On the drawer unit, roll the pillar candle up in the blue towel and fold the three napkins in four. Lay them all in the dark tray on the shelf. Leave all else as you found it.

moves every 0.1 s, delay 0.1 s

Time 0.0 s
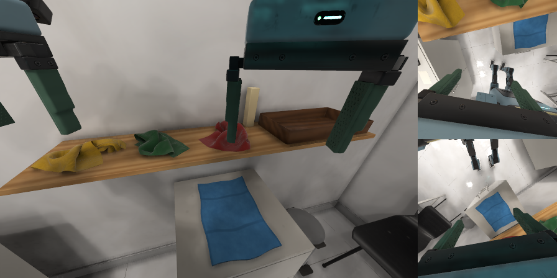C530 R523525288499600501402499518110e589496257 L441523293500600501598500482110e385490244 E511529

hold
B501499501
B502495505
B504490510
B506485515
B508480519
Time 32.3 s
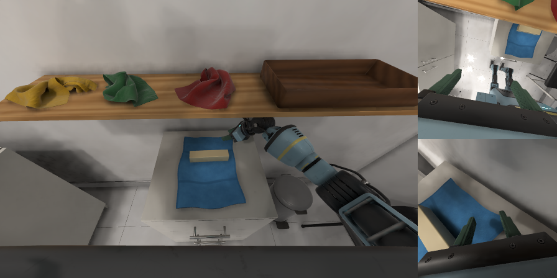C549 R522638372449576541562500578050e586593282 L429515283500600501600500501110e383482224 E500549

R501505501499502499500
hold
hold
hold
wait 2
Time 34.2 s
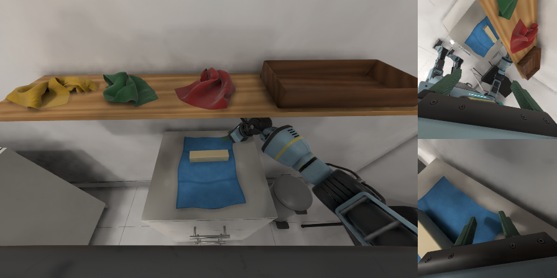C549 R522640372450576541564500577050e586593282 L437510285558578521559441555110e372494210 E500549

L504471510486476459500e483529488
L500468512482478456500e483532491
L496466513479480454500e484533494
L491467515476484453500
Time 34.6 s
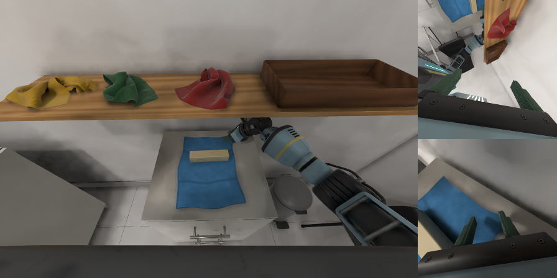C549 R522639372450576541564500577050e586593282 L439496290587532538486443581110e363511204 E500549

L486468517473487451500
R500500500 L483473520469490450500e488535506
L481478522467494450500e489535510
L481485525465498450500e490534514
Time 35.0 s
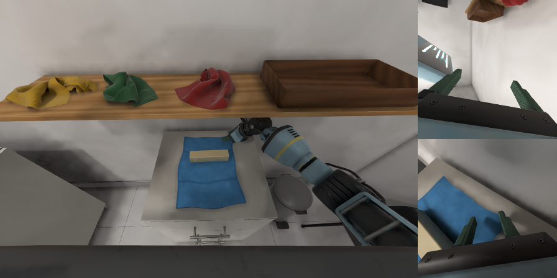C549 R522639372450577541564500577050e586593282 L434485296586490549450496587110e358522205 E500549

L483493527464501452500e493530519
L487502530462504454500e494527520
L493510531461506456500
L500518531461507458500
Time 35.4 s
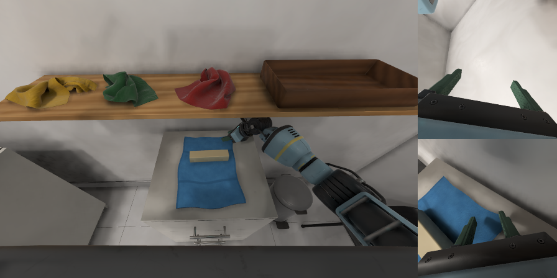C549 R522639372450577541564500577050e586593282 L426481308568462563476570567110e355535212 E500549

L507525529461508461500
L515530526462508465500e501514530
Re499499500 L521535523462507469500e503509528
L525538519463506474500e503504528
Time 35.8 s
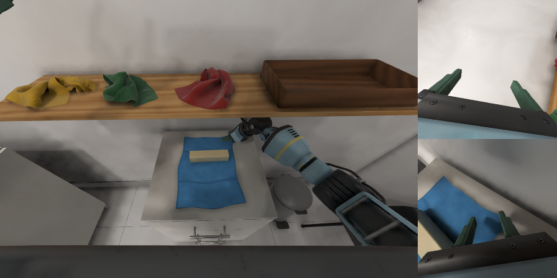C549 R522640372450576541564500577050e585593282 L430494322553469579539592510110e355543227 E500549

L529542514462505476500e504501528
L531543508464504480500e505497525
L529541502468502485500e506496523
L527539498470501488500e506494521
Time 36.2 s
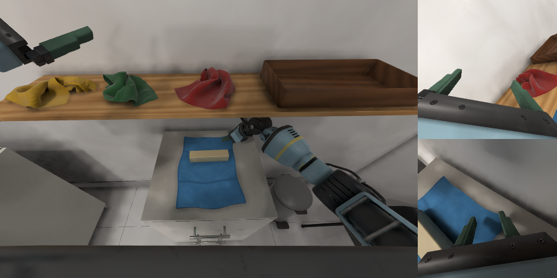C549 R522639372450577541564500577050e586593282 L442511327552496585566566463110e357542237 E500549

L524538496473500491500e506494519
L520533494476499494500e506493517
L516530492479498496500e506494515
L513526492482497497500e505494513
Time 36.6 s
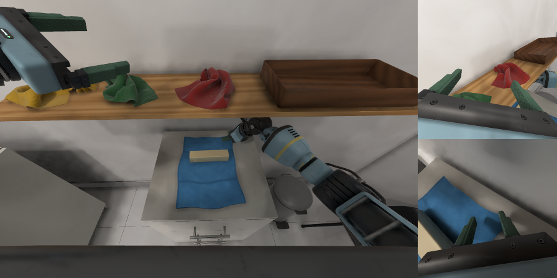C549 R522639372450577541564500577050e586593282 L452527325552522583573538444110e360540245 E500549

L510522492485497498500e505494511
L507517493489498499500e504494507
L505512495492499500500e502496505
L503508497495499500500e501497503
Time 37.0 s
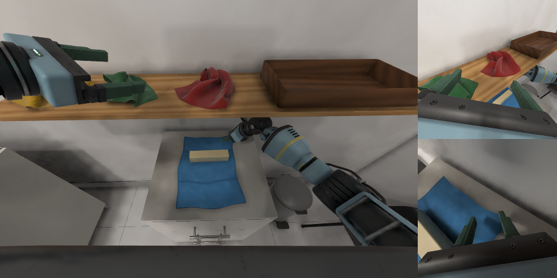C549 R522639372450577541564500577050e586593282 L456535322550535579576525441110e361538248 E500549

hold
hold
hold
hold
Le502508504
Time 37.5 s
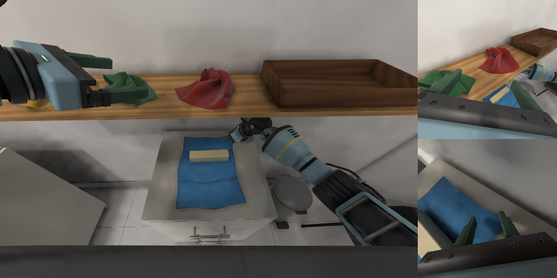C549 R522639372450577541564500577050e586593282 L457537321549538578577522440110e361537249 E500549

Le501514506
Le502518508
Le504517509
Le504518509
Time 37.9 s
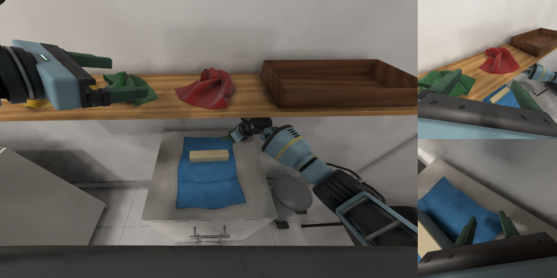C549 R522639372450576541564500577050e586593282 L456537321549538578577522440110e362542251 E500549

Le506518510
Le506520510
Le508521511
Le509523512
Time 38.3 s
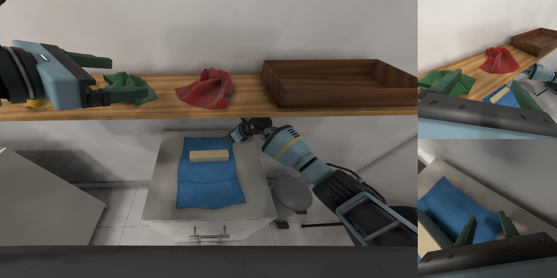C549 R522639372450577541564500577050e586593282 L456537321549539578577522440110e364550255 E500549

Le511524513
Le514525514
Le516526515
Le520527516
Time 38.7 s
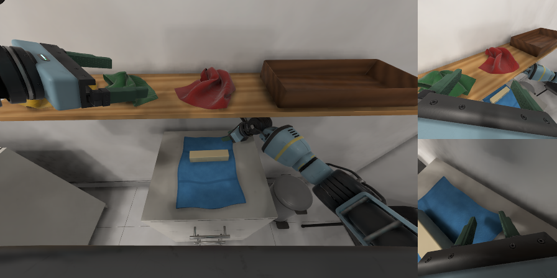C549 R522639372450576541564500577050e586593282 L456536321550538578577522440110e369560261 E500549

Le522528516
Le525527516
Le521521513
L500500500
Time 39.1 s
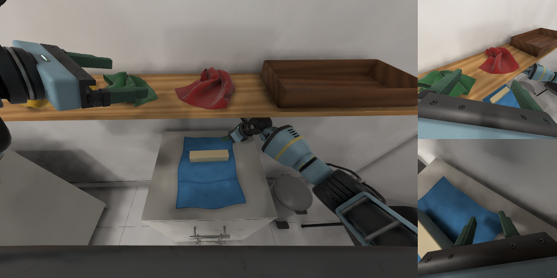C549 R522639372450577541564500577050e586593282 L457537321550539578577522440110e378572267 E500549

hold
hold
hold
L500502500499500500496
L500512495494502502500
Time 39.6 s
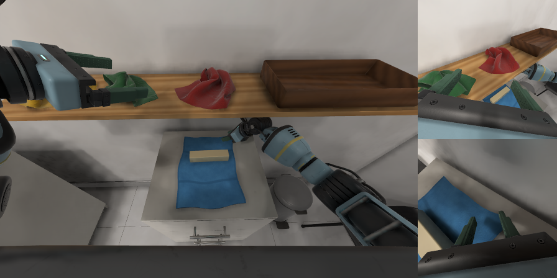C549 R522639372450577541564500577050e586593282 L456537321549539578577522440110e380574269 E500549

L500523489489503504495
L500528486487504505500
L500529486486504505496
L500528486486504506500
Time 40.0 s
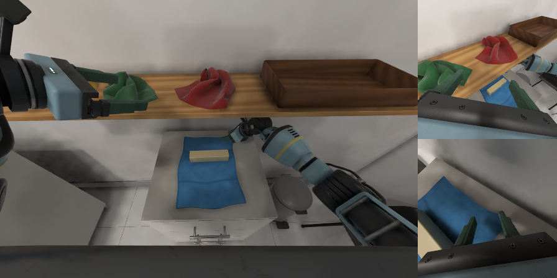C549 R522639372450577541564500577050e586593282 L457545317550551570574517435101e379575267 E500549

L500528486487504506495
L500528486487504505500
L500528486486503505496
L499528486486503505500e502505499
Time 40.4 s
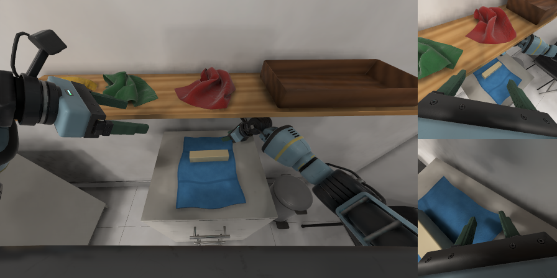C549 R522639372450577541564500577050e586593282 L457557311549567555569509428092e378575265 E500549

L500529487487504505496
L502532493492503503500
L503536500498501501497
L503539504
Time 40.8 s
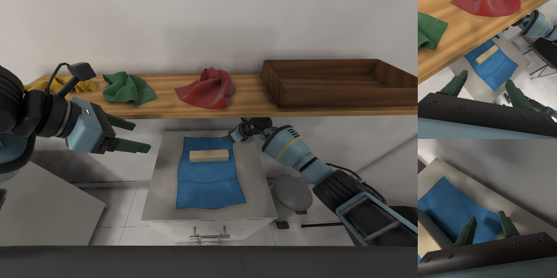C549 R522639372450577541564500577050e586593282 L457570306547579540565500424084e378578263 E500549

L504539504501500499496
L504539504
L504539504501499499496
L504539504
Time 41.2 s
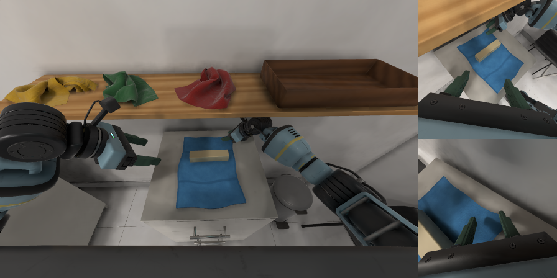C549 R522639372450577541564500577050e586593282 L459589308548578541565500424073e377589252 E500549

L504539504500500500497
L504539504500500499500
L504539504501500499496
L504538504
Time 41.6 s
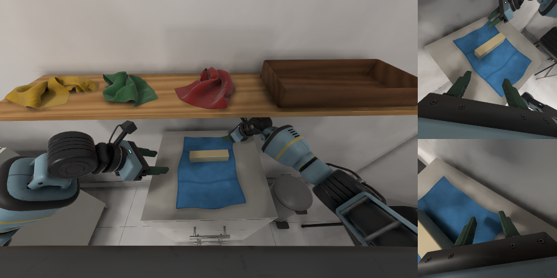C549 R522639372450577541564500577050e586593282 L460606309549577541565500424066e378596244 E500549

L503536507501500500497
L503527518501500499500
L502516530501499498497
L503510536502499498500
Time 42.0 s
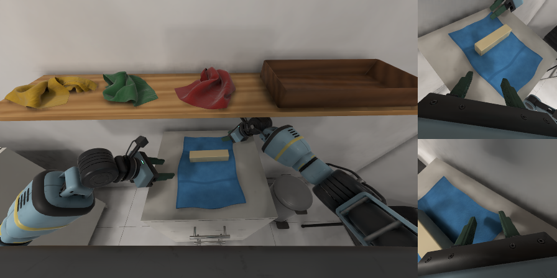C549 R522639372450577541564500577050e586593282 L462620315550576542565500424060e381600243 E500549

L503509536502500498497
L502509536502500498500
L502509536502500497497
L502510536502500497500
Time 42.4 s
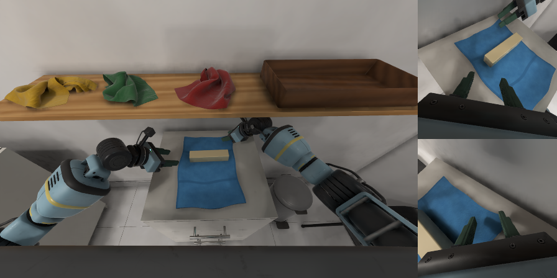C549 R522639372450577541564500577050e586593282 L463623329551574544565500424057e386602248 E500549

L502510536502499498497
L502510536502499498500
L504509536502500498500
L509507532501500500500
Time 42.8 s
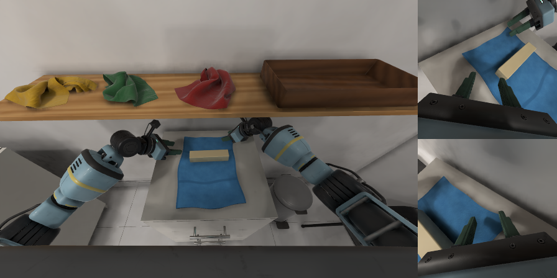C549 R522639372450577541564500577050e586593282 L464628345554570546565499424051e393603256 E500549

L516505529
L519504528499500501500
L519504527499500502500
L519503527
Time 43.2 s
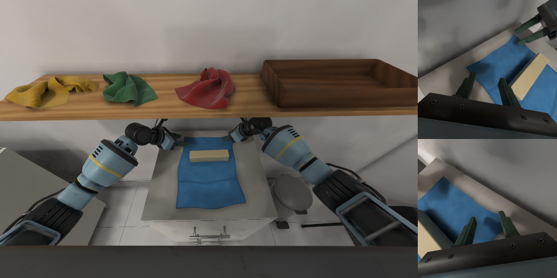C549 R522639372450577541564500577050e586593282 L469631358554570546565500424051e403602266 E500549

L518504526499499501500
L513509518498499502500
L507514509498500504500
L504517505497500504500
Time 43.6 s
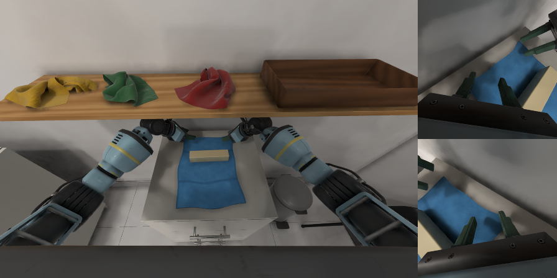C549 R522639372450577541564500577050e586593282 L477634369552573544565500424051e416598276 E500549

L503515504497500503500
L503510502
hold
hold
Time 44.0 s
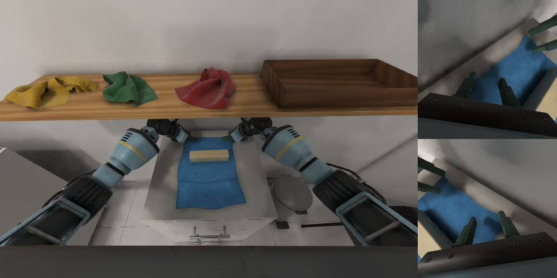C549 R522639372450577541564500577050e586593282 L478639370549577541565500424051e419598277 E500549

hold
R500503500 L499503500
R500506500 L500506500
R499507500 L500507500
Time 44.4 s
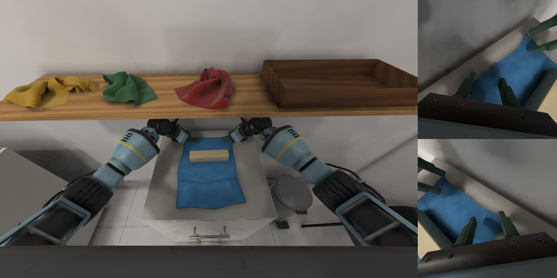C549 R522640372450577541564500577050e586593282 L478640370549576542565500424051e419598277 E500549

R500506500 L500506500
R500506500 L500506500
R500506500 L500506500
R500504500 L500504500
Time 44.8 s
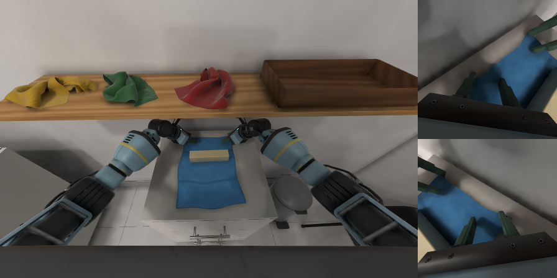C549 R522643372450576541564500577050e584594281 L478643370549576542565500424051e420599277 E500549

L500502500
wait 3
R500501501 L500502500
R500502501500500500490 L500503500500500501490
R500502500500500500490 L500503500500500501490
